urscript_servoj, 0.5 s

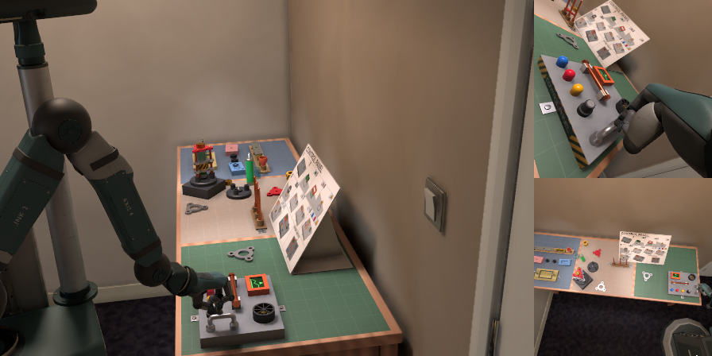R joints -102 31 134 -34 0, -57 475 83, -4 21 -98, -21 96 21, 0, tips 21 44 80, 17 47 124, 6 43 74. Torso joints 657. Base. Camera 1068 148 867, -86 35 -36, 39 92 -4
servoj([-1.7823, 0.5358, 2.3368, -0.5897, -0.0008])
rq_move(255)
set_thumb([0.021, 0.044, 0.080])
set_index([0.017, 0.047, 0.124])
set_middle([0.006, 0.043, 0.074])
set_torso([0.657])
set_base([0.000, 0.000, 0.0000])

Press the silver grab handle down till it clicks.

servoj([-1.7818, 0.5990, 2.3246, -0.6156, 0.0004])
set_index([0.017, 0.049, 0.124])
set_middle([0.006, 0.044, 0.075])
set_torso([0.655])
set_base([0.000, 0.000, -0.0001])
